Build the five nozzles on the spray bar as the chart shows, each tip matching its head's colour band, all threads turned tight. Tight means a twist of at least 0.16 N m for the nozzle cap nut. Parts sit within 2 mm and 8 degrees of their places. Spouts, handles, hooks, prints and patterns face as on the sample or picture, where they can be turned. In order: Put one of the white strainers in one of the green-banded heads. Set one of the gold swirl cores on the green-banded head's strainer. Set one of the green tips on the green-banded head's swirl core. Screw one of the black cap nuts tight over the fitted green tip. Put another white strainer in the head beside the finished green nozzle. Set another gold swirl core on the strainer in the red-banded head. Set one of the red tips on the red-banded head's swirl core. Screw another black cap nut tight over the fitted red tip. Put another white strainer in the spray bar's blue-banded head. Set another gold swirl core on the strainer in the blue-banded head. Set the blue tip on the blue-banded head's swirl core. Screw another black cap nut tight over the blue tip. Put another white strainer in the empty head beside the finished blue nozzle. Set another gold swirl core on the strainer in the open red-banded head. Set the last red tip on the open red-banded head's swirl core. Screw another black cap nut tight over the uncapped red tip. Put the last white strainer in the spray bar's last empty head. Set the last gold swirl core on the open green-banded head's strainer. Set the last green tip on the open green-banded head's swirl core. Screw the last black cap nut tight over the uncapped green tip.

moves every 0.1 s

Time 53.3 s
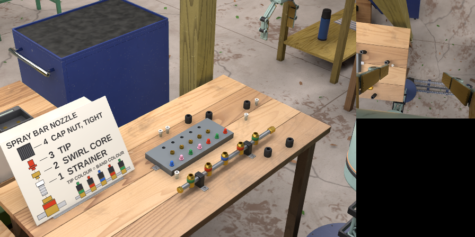C535 R610741767500600500573500568176e647563705

hold
B500499503
B500495511
B500489523
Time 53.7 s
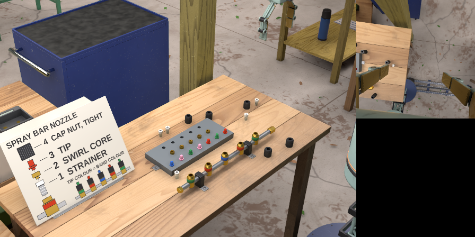C535 R608741766500600500572500570176e647563704

B500484535
B500479546
B499474555
B498470563
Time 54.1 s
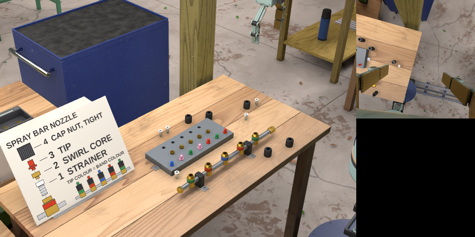C535 R595741758500600500561500579176e643563703

B496467569
B494465574
B492463578
B489463579
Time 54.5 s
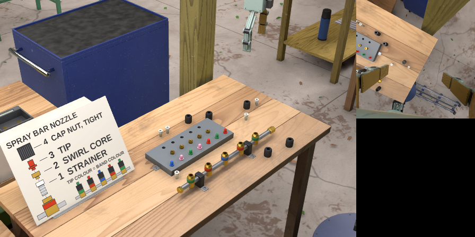C535 R580741741501600500542499591176e638563698

B487464579
B486466577
B484468573
B484472568
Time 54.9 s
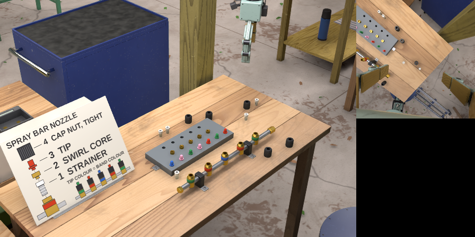C535 R573741718501600501520499598176e638564689

B485476561
B486480552
B488485543
B490489532
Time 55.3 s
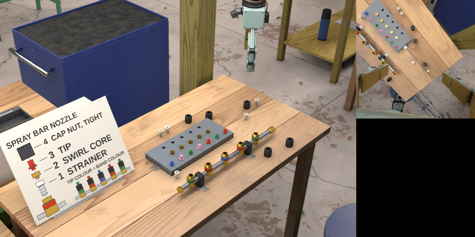C535 R572741701500600501506499600176e641563682

B494493520
B497497509
hold
hold
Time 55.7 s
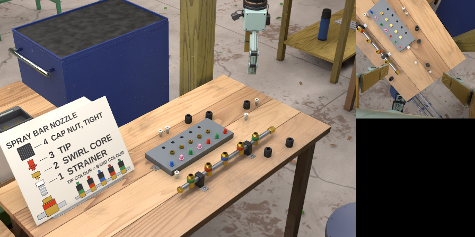C535 R572741698500600500503500600176e642563680

hold
hold
hold
hold
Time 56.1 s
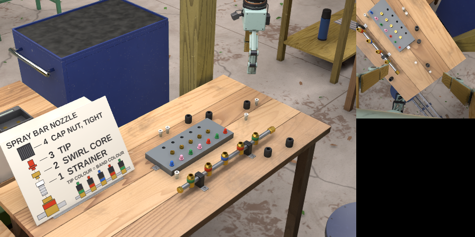C535 R572741698500600500503500600176e642563680

R500509500500503500460
R500518500500506500460
R500525501500509500460
R501525500500511500500
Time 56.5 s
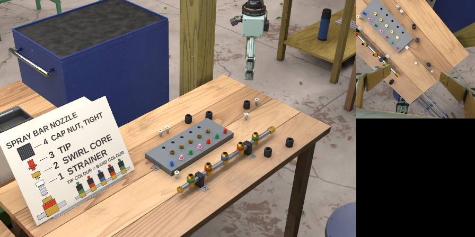C535 R572749698501600500514500599158e637567681

R502526500500511501460
R501527501500511501460
R502527501500511501460
R502527500500512500460
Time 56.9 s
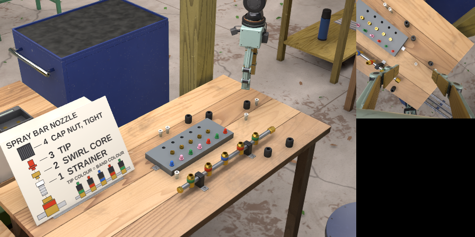C535 R573761698500600499530500595112e630573684

R502526500501512500460
R500526501501511501460
R501526500500511501460
R501527500500511500460
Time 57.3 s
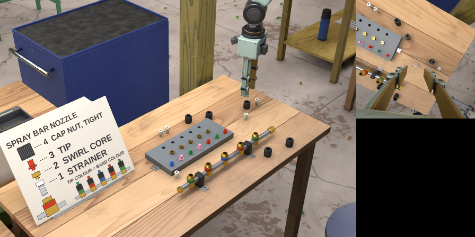C535 R573772698500600500547500588054e622580686

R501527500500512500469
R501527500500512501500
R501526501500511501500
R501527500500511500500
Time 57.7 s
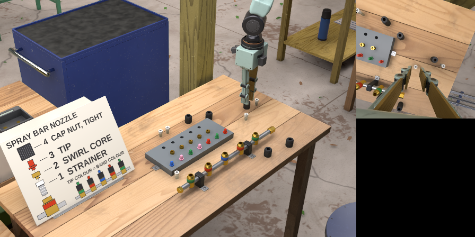C535 R573784699500600500561500579030e614588688

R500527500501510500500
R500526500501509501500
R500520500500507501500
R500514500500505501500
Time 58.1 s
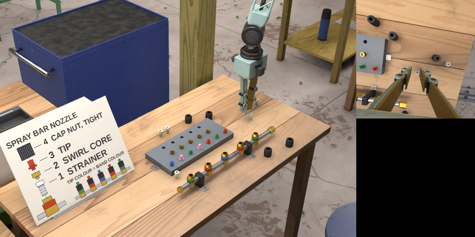C535 R573794699500600500571500571030e607596690

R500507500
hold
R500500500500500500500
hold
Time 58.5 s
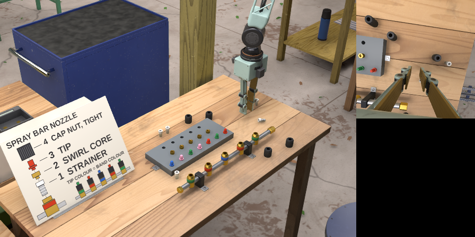C535 R573795699500600500572500570030e606598690

R500500500500500499497
R501500500500497497500
R502500499500493493500
R503501499500489488500
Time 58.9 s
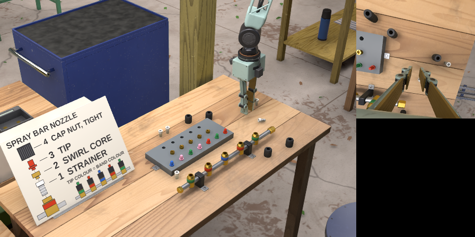C535 R574795698507600500566495575027e605599689

R505501498500485484500
R507502498499481481500
R509502497498479478500
R509503496496479476500
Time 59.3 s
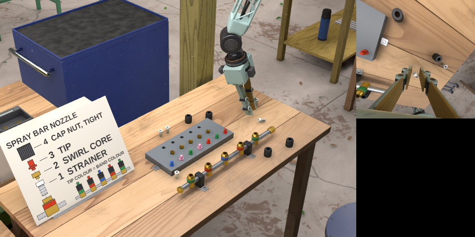C535 R577796697534594504540482590027e598607685

R510504496494480476500
R510504496492481476500
R511504496491482476500
R510505495490483476500
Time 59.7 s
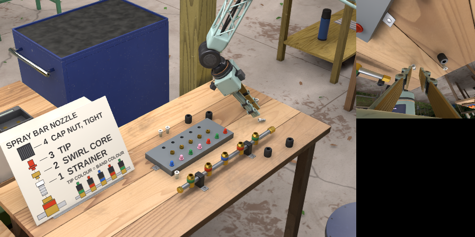C535 R581797696562578507507485599027e587625681

R509505495490485478500
R507504497491489482500
R506504498493492486500
R505504499495495490500
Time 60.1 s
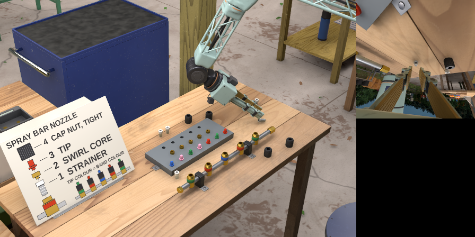C535 R584798695578562509490498599027e579643679

R503504499497497494500
R501502500499498497500
hold
R500501499
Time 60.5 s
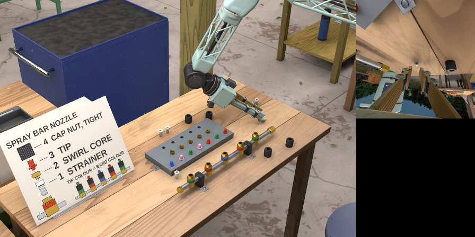C535 R584799694580559510487500599027e577648678

hold
R500501500
R500506500
R500511500
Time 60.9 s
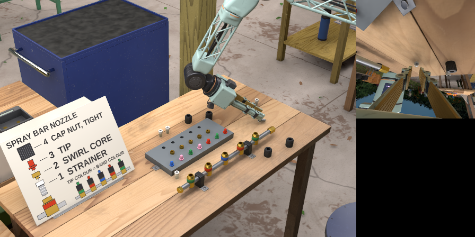C535 R585801694580559510488500599027e576649678

R500512500
R500510500
R500507500
R500505500
